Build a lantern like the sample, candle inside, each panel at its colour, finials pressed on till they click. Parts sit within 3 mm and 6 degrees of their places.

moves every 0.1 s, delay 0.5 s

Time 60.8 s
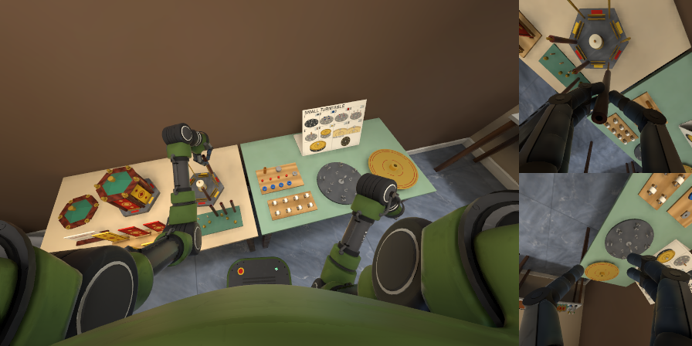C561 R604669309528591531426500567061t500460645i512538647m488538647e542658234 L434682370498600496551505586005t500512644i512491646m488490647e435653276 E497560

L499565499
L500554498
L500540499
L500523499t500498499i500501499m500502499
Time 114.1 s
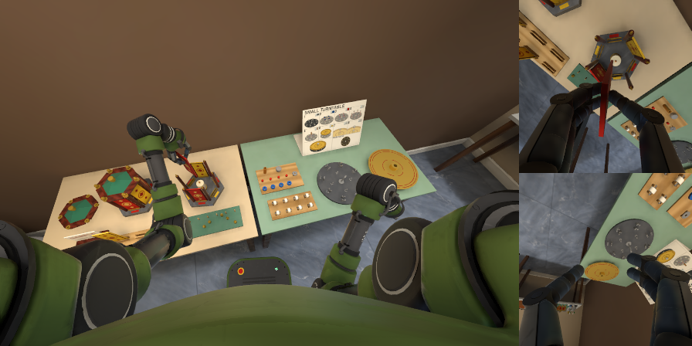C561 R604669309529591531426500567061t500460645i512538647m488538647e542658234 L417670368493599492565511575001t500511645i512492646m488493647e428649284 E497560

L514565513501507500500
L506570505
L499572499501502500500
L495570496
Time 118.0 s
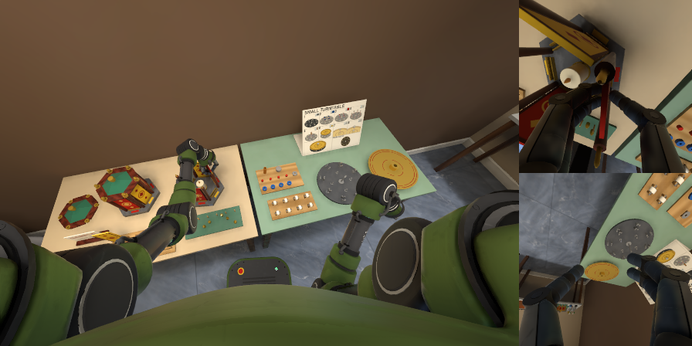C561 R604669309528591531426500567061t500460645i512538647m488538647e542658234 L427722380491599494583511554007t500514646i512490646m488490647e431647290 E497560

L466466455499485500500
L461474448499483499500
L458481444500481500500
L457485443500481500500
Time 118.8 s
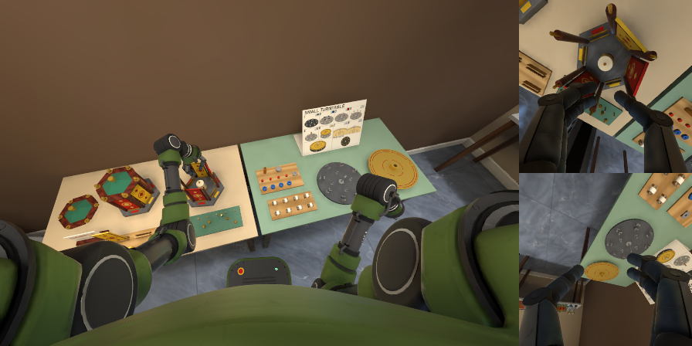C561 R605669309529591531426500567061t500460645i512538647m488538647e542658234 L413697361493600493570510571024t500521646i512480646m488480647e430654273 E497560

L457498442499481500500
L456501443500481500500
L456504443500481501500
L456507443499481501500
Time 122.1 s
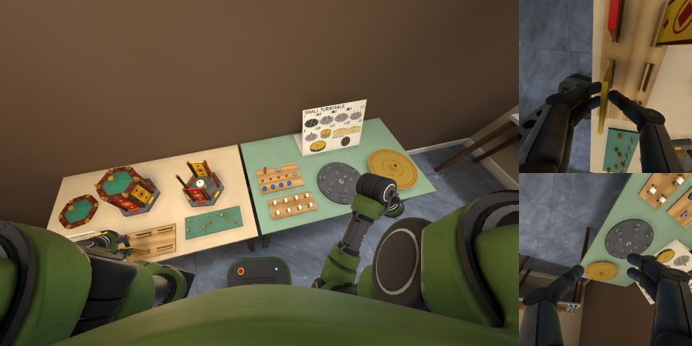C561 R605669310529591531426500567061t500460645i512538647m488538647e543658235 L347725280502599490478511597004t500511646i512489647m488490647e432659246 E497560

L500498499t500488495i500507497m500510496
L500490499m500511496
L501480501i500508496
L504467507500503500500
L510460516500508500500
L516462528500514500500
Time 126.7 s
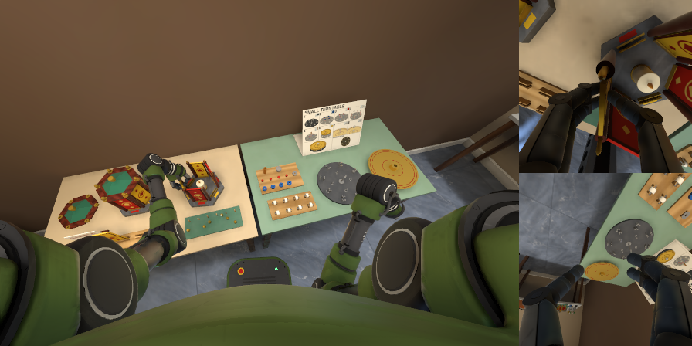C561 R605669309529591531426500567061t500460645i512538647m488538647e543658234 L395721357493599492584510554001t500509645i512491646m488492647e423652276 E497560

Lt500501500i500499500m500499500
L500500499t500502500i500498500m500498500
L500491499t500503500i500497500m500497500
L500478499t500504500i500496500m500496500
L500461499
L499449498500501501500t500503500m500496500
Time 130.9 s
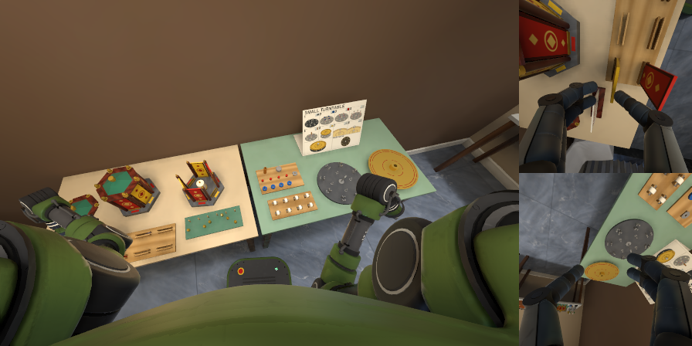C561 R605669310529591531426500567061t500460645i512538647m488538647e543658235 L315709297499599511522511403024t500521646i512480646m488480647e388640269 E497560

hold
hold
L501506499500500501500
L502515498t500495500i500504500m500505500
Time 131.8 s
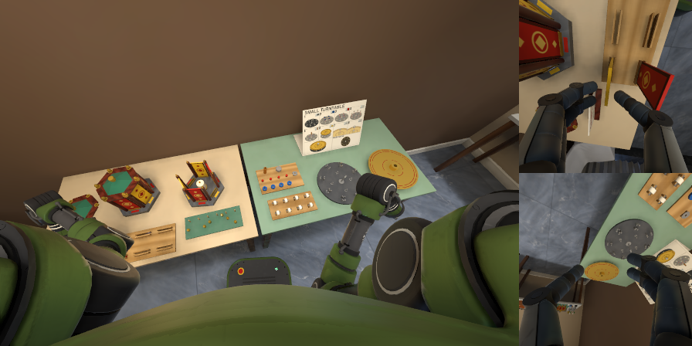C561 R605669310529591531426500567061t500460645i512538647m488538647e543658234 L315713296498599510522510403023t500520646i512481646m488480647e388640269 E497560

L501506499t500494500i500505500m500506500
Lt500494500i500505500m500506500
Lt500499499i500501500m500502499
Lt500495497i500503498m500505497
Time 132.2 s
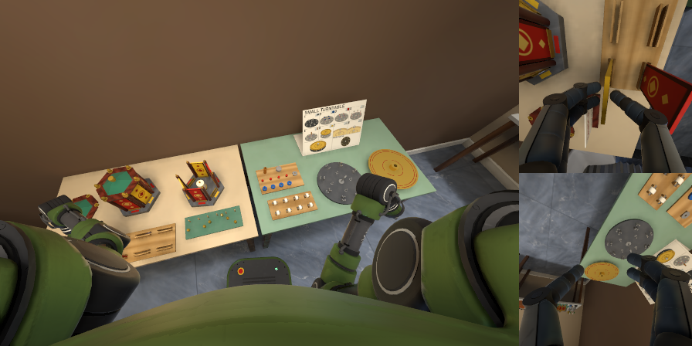C561 R605669310529591531426500567061t500460645i512538647m488538647e543658234 L316724296498599510521510403009t500513646i512487647m488487647e386638270 E497560

Lt500491495i500506497m500507496
Lt500488494i500508496m500509496
L501497499t500489495
L501489499
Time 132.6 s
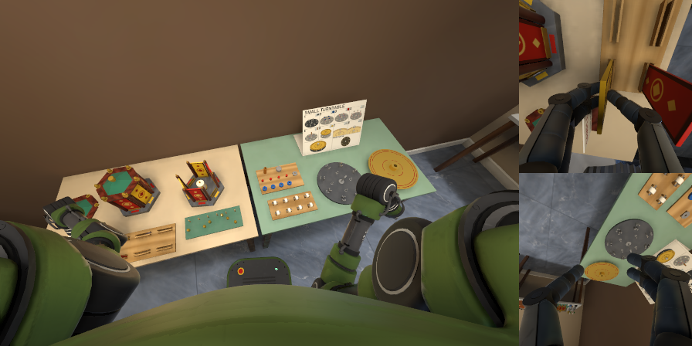C561 R605669310529591531426500567061t500460645i512538647m488538647e543658234 L315725296498599510521510403003t500510647i512490647m488490648e385637271 E497560

L503478499t500490496
L510466502500504501500
L520460506500510500500
L533463510501516500500
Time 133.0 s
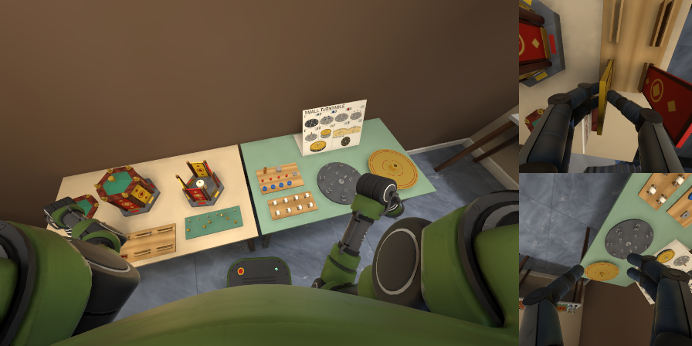C561 R605669310529591531426500567061t500460645i512538647m488538647e543658234 L316725296498599510521510403001t500509645i512490646m488491647e385637271 E497560

L542469513500521500500
L548476514500523500500
L550480515500525500500
L550483515500525500500
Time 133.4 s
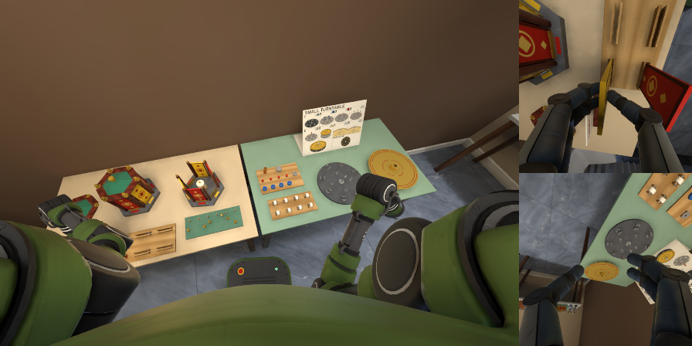C561 R605669310529590531426500567061t500460645i512538647m488538647e543658234 L319715297498599510515510402001t500509645i512490646m488491647e391642269 E497560

L550485515500525499500
L550487516500525499500
L550488516500525500500
L551491516500525500500
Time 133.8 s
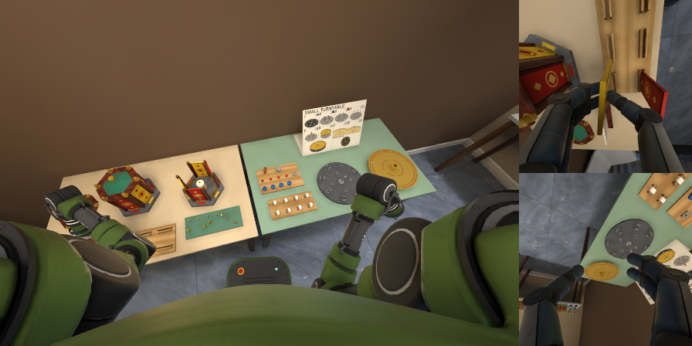C561 R605669310529591531426500567061t500460645i512538647m488538647e543658234 L332708301500599510493510401001t500509645i512490646m488491647e405650265 E497560

L552493516500525500500
L555496517500525499500
L556498517501525499500
L557498517501525499500
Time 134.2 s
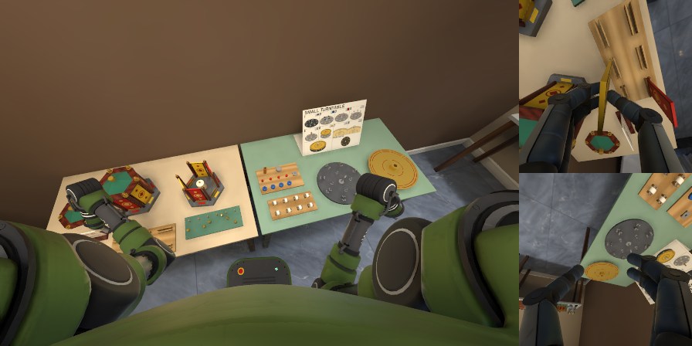C561 R605669310529591531426500567061t500460645i512538647m488538647e543658234 L348703306503599510465510407001t500509645i512490646m488491647e418655262 E497560

L557498517501525500500
L558498517500524500500
L558498517500524499500
L557499517500524499500
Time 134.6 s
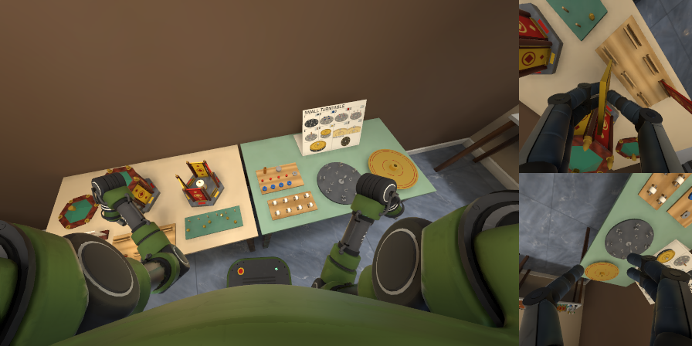C561 R605669310529591531426500567061t500460645i512538647m488538647e543658234 L366702312506600508440510421001t500509645i512490646m488491647e428658256 E497560

L557499517501525499500
L558500516501525499500
L558500516501525499500
L558500515500525499500
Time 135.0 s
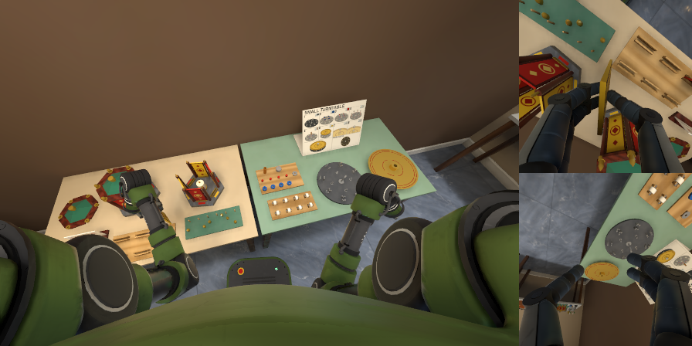C561 R604669310529591531426500567061t500460645i512538647m488538647e542658234 L385701318507600506420510441001t500509645i512490646m488491647e435659250 E497560

L557500517500525499500
L555498519500525499500
L553497522500524499500
L548497527500524499500
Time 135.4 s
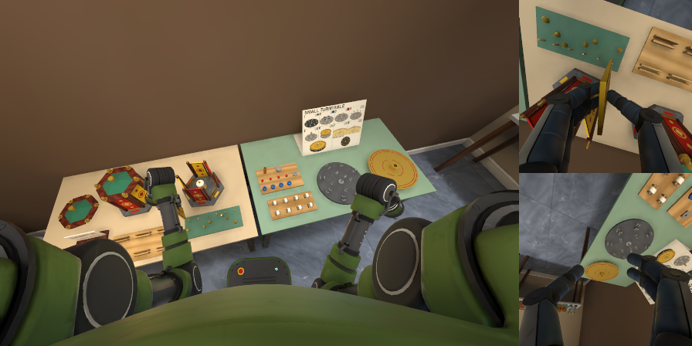C561 R604669310529591531426500567061t500460645i512538647m488538647e542658234 L406701324509599504405510469001t500509645i512490646m488491647e438659246 E497560

L543499532500524499500
L535505539501525499500
L528512544501525500500
L518523547501524500500
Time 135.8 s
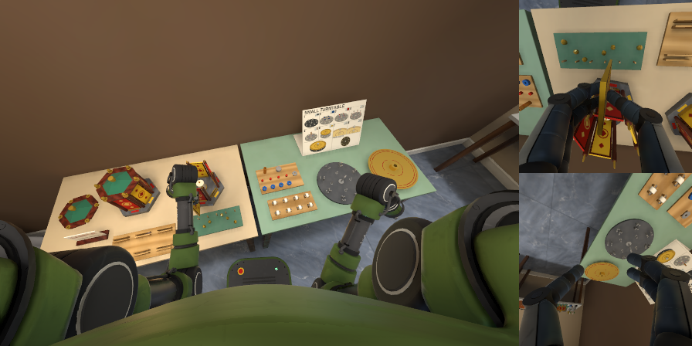C561 R604669310529591531426500567061t500460645i512538647m488538647e542658235 L422701330510599501401510493001t500509645i512490646m488491647e439659246 E497560

L510531547500522500500
L502533538501517499500
L497529526501511500500
L495519512
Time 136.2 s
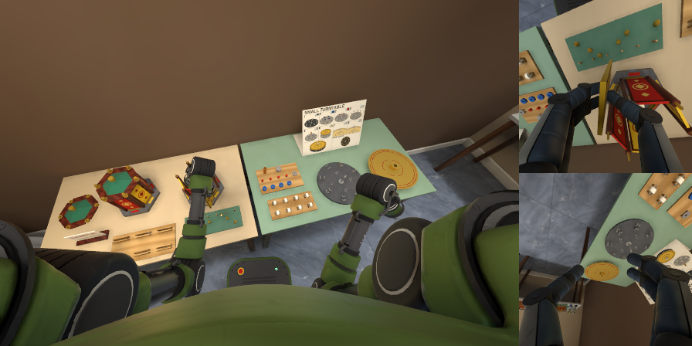C561 R604669310529591531426500567061t500460645i512538647m488538647e542658234 L435702342510599498403510521001t500509645i512490646m488491647e440659254 E497560

L496509504
hold
hold
hold
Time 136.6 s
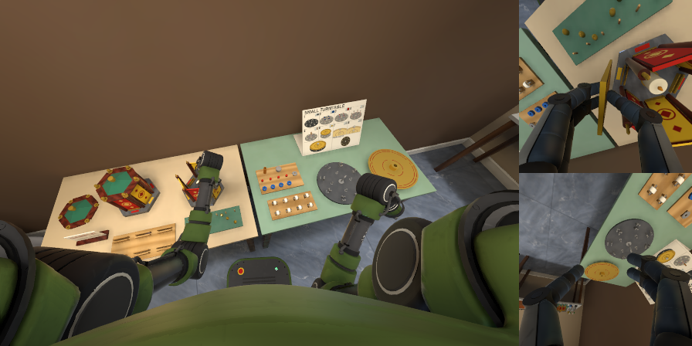C561 R604669309528591531426500567061t500460645i512538647m488538647e542658234 L438713355509599495410510543001t500509645i512490646m488491647e441657264 E497560

hold
hold
hold
L499499499
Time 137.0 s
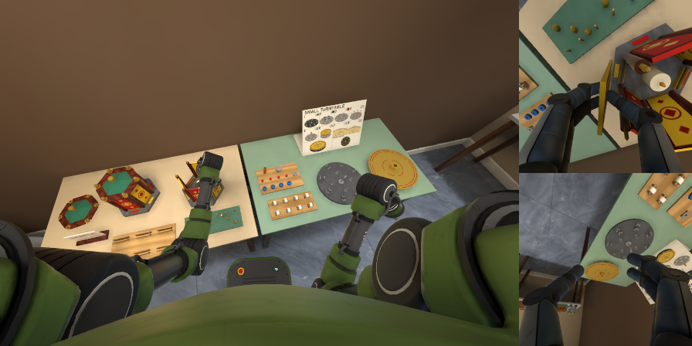C561 R604669309528591531426500567061t500460645i512538647m488538647e542658234 L437715356509600496410510543001t500509645i512490646m488491647e441657265 E497560

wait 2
L494500501500501499500
L489501504
L484502506
L482502507
L482502506
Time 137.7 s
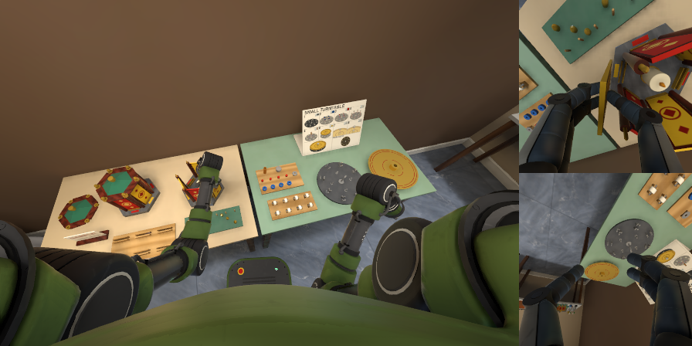C561 R604669309528591531426500567061t500460645i512538647m488538647e542658234 L437715356509600496410510543001t500509645i512490646m488491647e440657265 E497560

L484501506
L489504503
L495508501
L499511500
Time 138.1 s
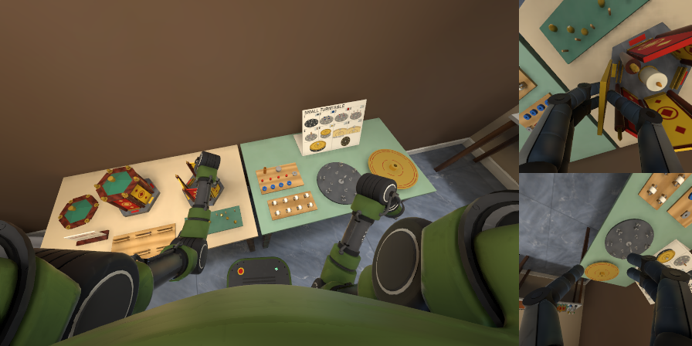C561 R604669309528591531426500567061t500460645i512538647m488538647e542658234 L433715358510599495411511544001t500509645i512490646m488491647e439656267 E497560

L500512500
L500512499
L500511499
hold
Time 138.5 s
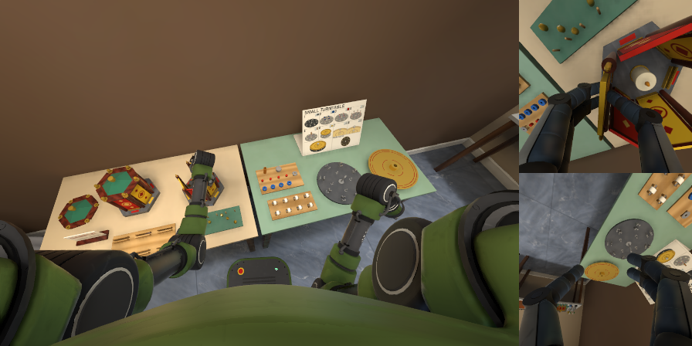C561 R604669309528591531426500567061t500460645i512538647m488538647e542658234 L429717360510599495411511544001t500509645i512490646m488491647e439656268 E497560

L500503499
hold
hold
hold
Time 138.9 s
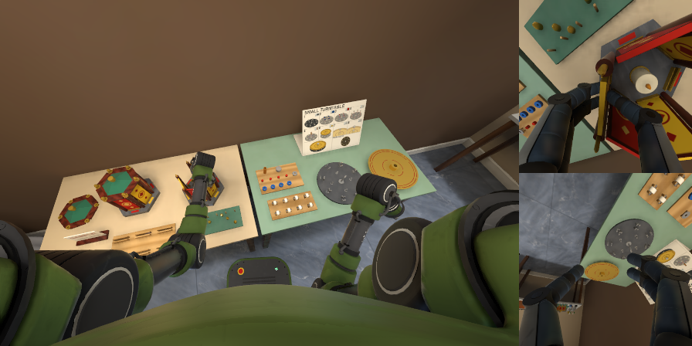C561 R604669309528591531426500567061t500460645i512538647m488538647e542658234 L428721360510599495411511544001t500509645i512490646m488491647e439656269 E497560

L500501499t500493497i500506497m500507497
L500502499t500498499i500502499m500502499
Lt500501500i500499500m500499500
L500500499t500502500i500498500m500498500
L500491499t500503500i500497500m500497500
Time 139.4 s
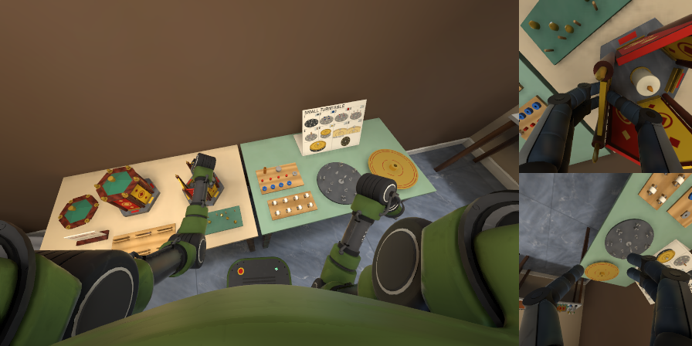C561 R604669309528591531426500567061t500460645i512538647m488538647e542658234 L428722360510599496411511544002t500509645i512490646m488491647e439656269 E497560

L499478499t500503500i500497500m500497500
L499461499t500503500
L497448497t500505500i500497500m500496500
L489443490500495500500t500508500i500494500m500493500
L479445481500489500500m500494500
L467454471500482499500
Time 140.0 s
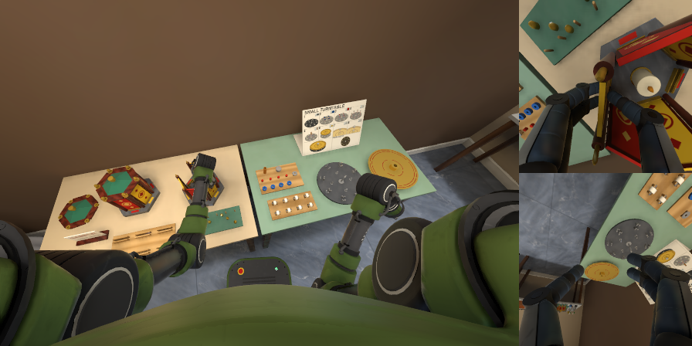C561 R604669309528591531426500567061t500460645i512538647m488538647e542658234 L429721360510599496411511544007t500512645i512487646m488488647e439656269 E497560

L460464465500478499500
L455476462499476500500
L453486460499476500500
L452495460499476500500
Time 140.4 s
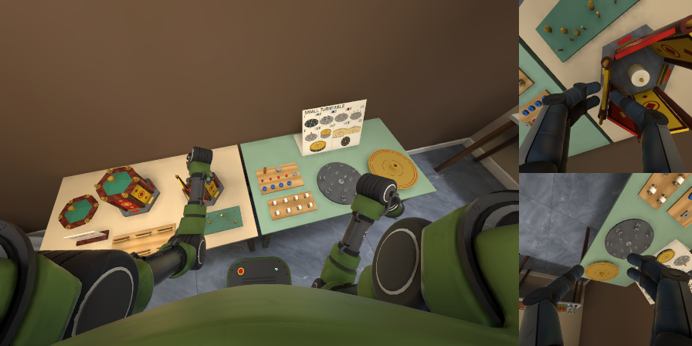C561 R604669309528591531426500567061t500460645i512538647m488538647e542658234 L427705359510599496410510542018t500518645i512483646m488483647e438656267 E497560

L452502460499476500500
L453507460499476500500
L453509460499476501500
L453509460500476501500
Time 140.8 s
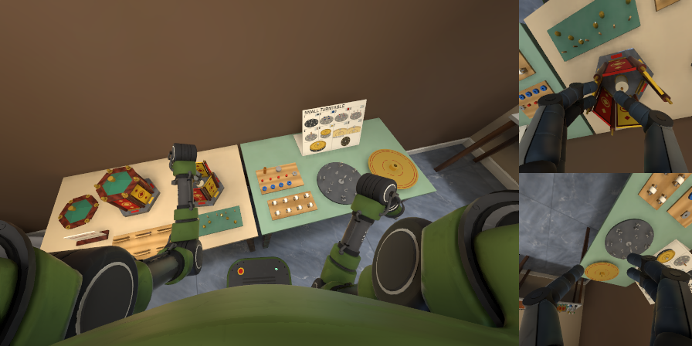C561 R604669309528591531426500567061t500460645i512538647m488538647e542658234 L412693347511599499402511516024t500521645i512480646m488480647e436657262 E497560

L453507461500475501500
L453507460500475501500
L453506460500476500500
L452506460499476500500
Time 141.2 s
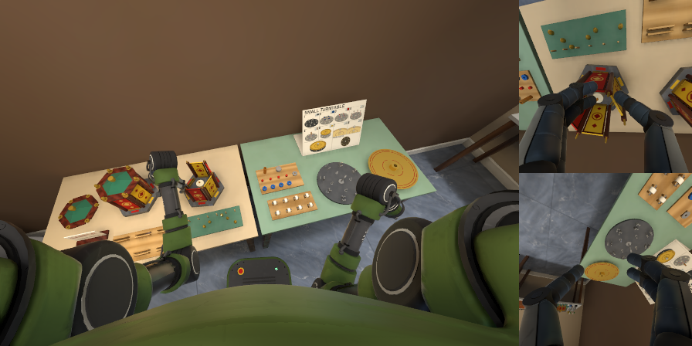C561 R604669309528591531426500567061t500460645i512538647m488538647e542658234 L396695334512599502401512488024t500521645i512480646m488480647e434658256 E497560

L453506460500476500500
L454506461499476501500
L457506463500476501500
L460505466499476501500
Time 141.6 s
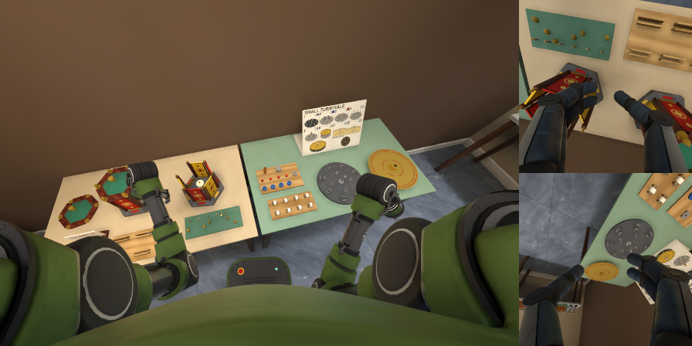C561 R604669310528591531426500567061t500460645i512538647m488538647e542658234 L380697322510599505409512461024t500521645i512480646m488480647e433659253 E497560

L463505468499476501500
L465504470499476501500
L467504471499476500500
L467504472500476500500
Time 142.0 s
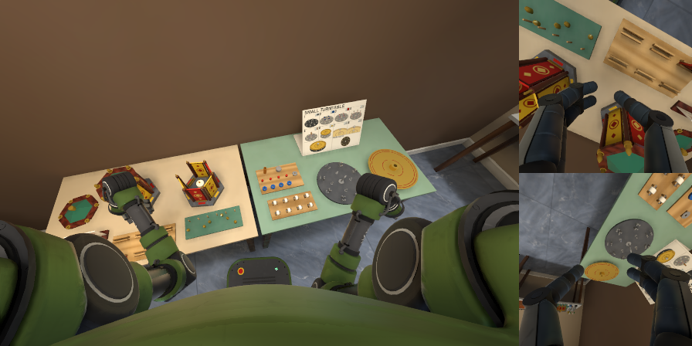C561 R605669310528591531426500567061t500460645i512538647m488538647e543658234 L366699311509599508421512440024t500521645i512480646m488480647e430658253 E497560

L467504472500476500500
L467504472500475500500
L468504472499475500500
L468504472499476500500
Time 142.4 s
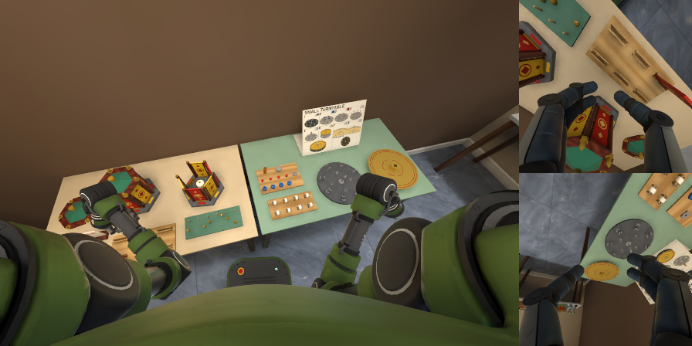C561 R605669310528591531426500567061t500460645i512538647m488538647e543658235 L354701301506599509440511421024t500521645i512480646m488480647e425658255 E497560

L468505472499476500500
L468505472499476501500
L468506472500476501500
L468508473500476500500
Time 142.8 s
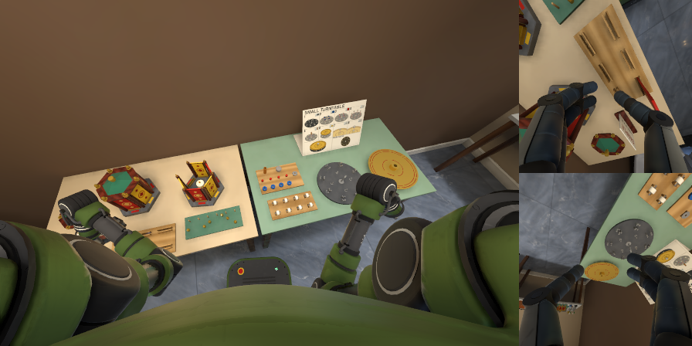C561 R605669310529591531426500567061t500460645i512538647m488538647e543658235 L343703292504599511464512407024t500521645i512480646m488480647e418656257 E497560

L470510474500477500500
L475512478499481500500
L482513483499486500500
L490510490
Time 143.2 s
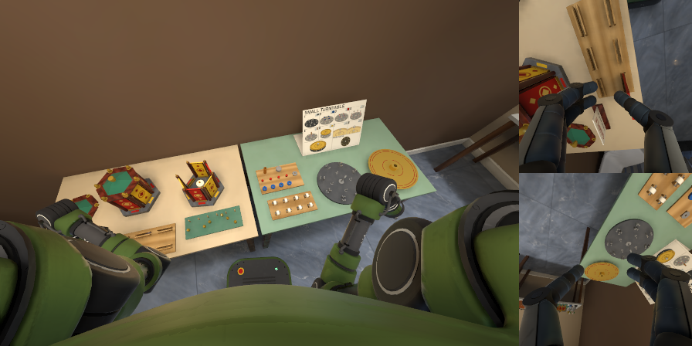C561 R605669310529591531426500567061t500460645i512538647m488538647e543658235 L332705283501599511491511401024t500521645i512480646m488480647e409653257 E497560

hold
L500500498500499501500
hold
hold
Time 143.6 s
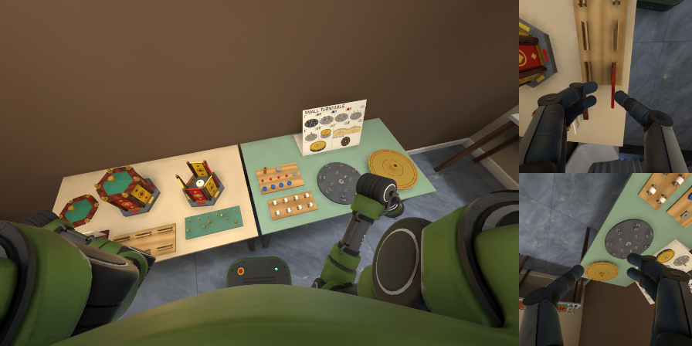C561 R605669310529591531426500567061t500460645i512538647m488538647e543658235 L322708275499599511516511402024t500521645i512480646m488480647e400650257 E497560

hold
hold
hold
hold
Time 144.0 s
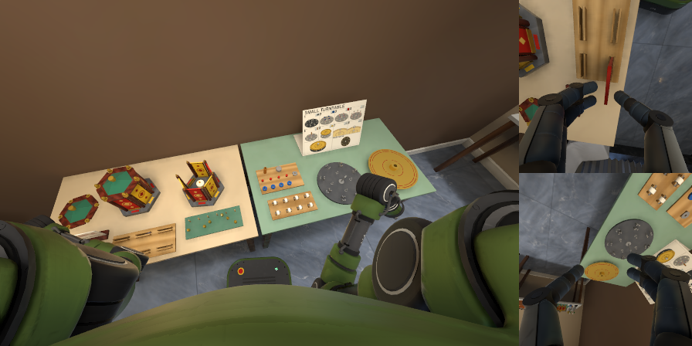C561 R605669310529591531426500567061t500460645i512538647m488538647e543658235 L320711274498599510521510403024t500521645i512480646m488480647e399649257 E497560

L502499499
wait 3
L502507500
L502516500t500496500i500503500m500505500
L502528500500499500500i500504500
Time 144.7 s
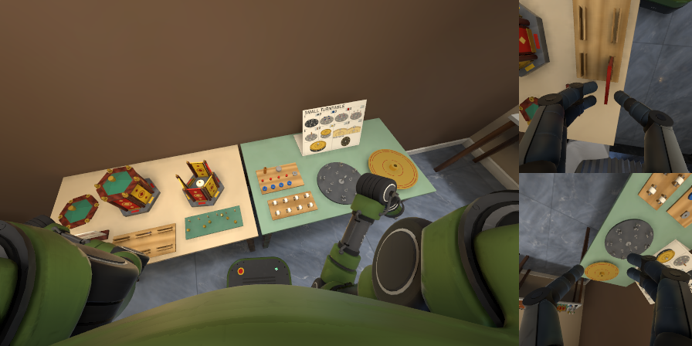C561 R605669310529591531426500567061t500460645i512538647m488538647e543658235 L320710274498599510521510403024t500521645i512480646m488480647e399649257 E497560

L502535500t500496501m500505500
L501534500t500496500i500504500m500506499
L502528499t500495500i500504501m500505500
L501516499t500494500i500504501m500505500
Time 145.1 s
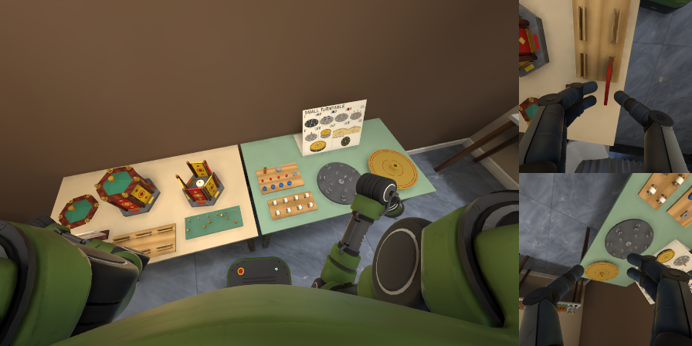C561 R605669310529591531426500567061t500460645i512538647m488538647e543658235 L320714274498599510521510403021t500519645i512481646m488482647e399649257 E497560

Lt500495500i500505500m500505500
Lt500495500i500506500m500505500
Lt500499500i500506500m500501500
Li500506500
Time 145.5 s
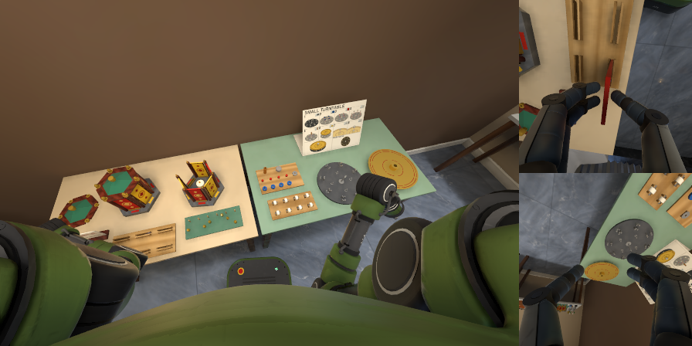C561 R605669310529591531426500567061t500460645i512538647m488538647e543658235 L320724274498599510522510403011t500515646i512485646m488488646e397648258 E497560

Lt500496498i500502498m500504498
Lt500491496i500504497m500507497
L501498499t500487494i500506496m500509496
L501489499i500508497
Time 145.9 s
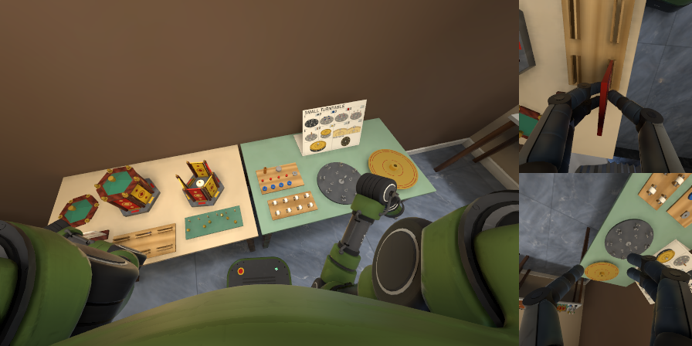C561 R605669310529591531426500567061t500460645i512538647m488538647e543658235 L320725274498599510522510403004t500511646i512491648m488490647e397648258 E497560

L502479500501501500500i500508497
L505468507501505500500
L509462516500510500500t500490496
L515465527500516500500
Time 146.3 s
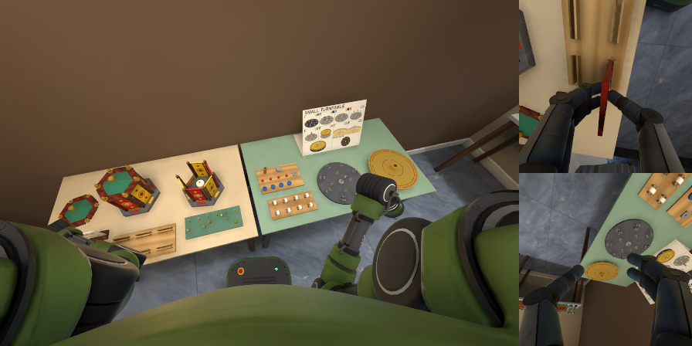C561 R605669310529591531426500567061t500460645i512538647m488538647e543658235 L321725274498599510522510403002t500509645i512491646m488491647e397648258 E497560

L518472535500520500500
L521480540500523500500
L521484542500524500500
L521487542500525500500
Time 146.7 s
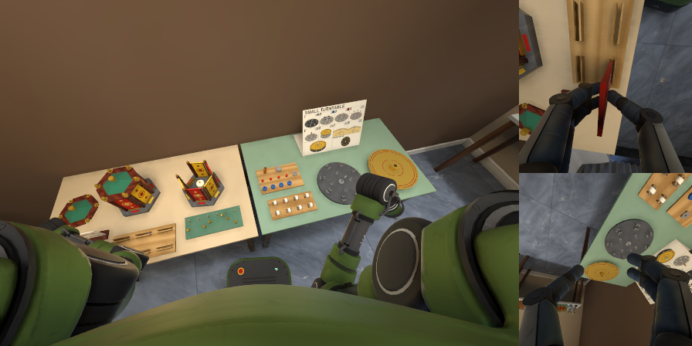C561 R605669310529590531426500567061t500460645i512538647m488538647e543658235 L322717276498599511517511402001t500509645i512491647m488491646e400650258 E497560

L521488541500525500500
L521489541501524500500
L521489542501524500500
L521490542501524500500
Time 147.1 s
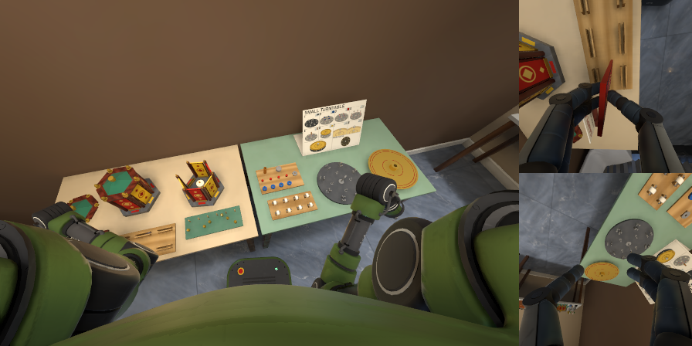C561 R605669310529591531426500567061t500460645i512538647m488538647e543658234 L328709290501599510490510401001t500509645i512491647m488491646e405651261 E497560

L521490542500524500500
L521491542500524500500
L521490543500524500500
L522490543501525500500
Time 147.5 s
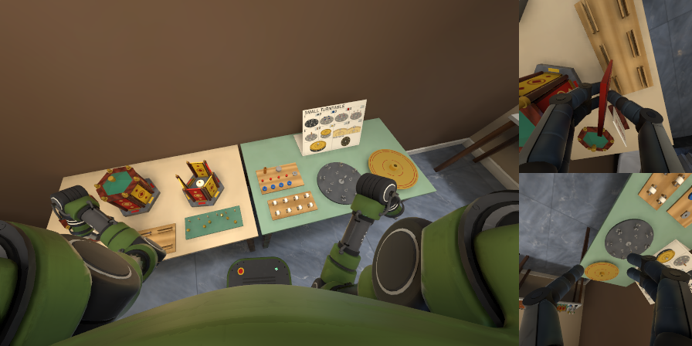C561 R605669310529591531426500567061t500460645i512538647m488538647e543658234 L334706302503599510466510407001t500509645i512491647m488491646e409652264 E497560

L522490543501525500500
L522492544501525500500
L523493545501524500500
L523494547500524500500
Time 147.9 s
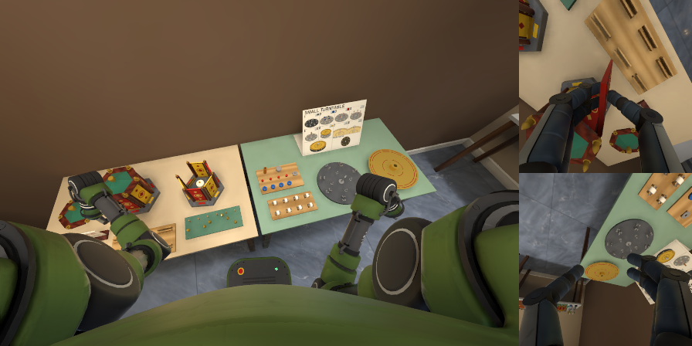C561 R605669309529591531426500567061t500460645i512538647m488538647e543658234 L342703318506600508439510422001t500509645i512491647m488491646e412652268 E497560

L524494547500524500500
L524496547500524500500
L526499545501524500500i500509496
L527503542501524500500
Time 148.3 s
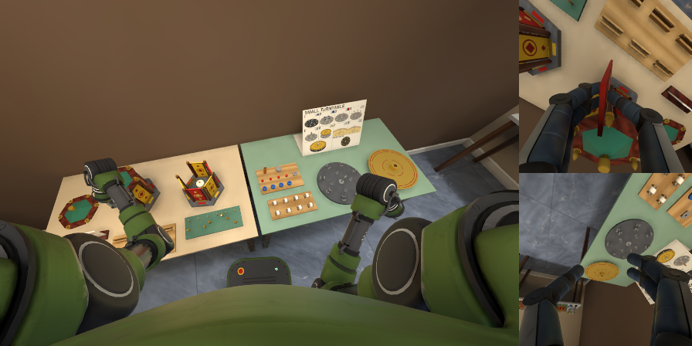C561 R605669309529591531426500567061t500460645i512538647m488538647e543658234 L348701331508599506421510439001t500509645i512491647m488491646e414651273 E497560

L528506539501525500500
L528508536501525500500
L529509535501525500500
L530511534501524500500
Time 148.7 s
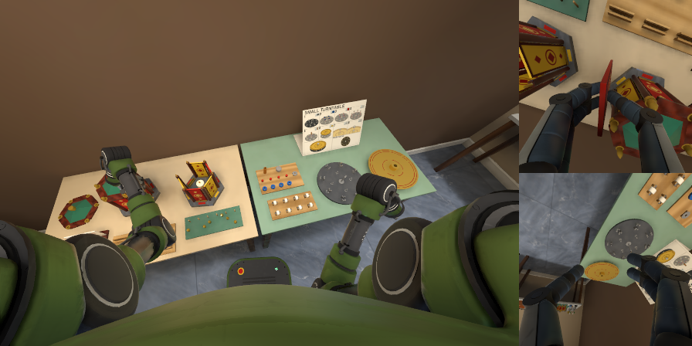C561 R605669309529591531426500567061t500460645i512538647m488538647e543658234 L356699347509599503408510463001t500509645i512491647m488491646e415649280 E497560

L531512534500524500500
L531513534500524500500
L531514533501524500500
L532516532501524500500
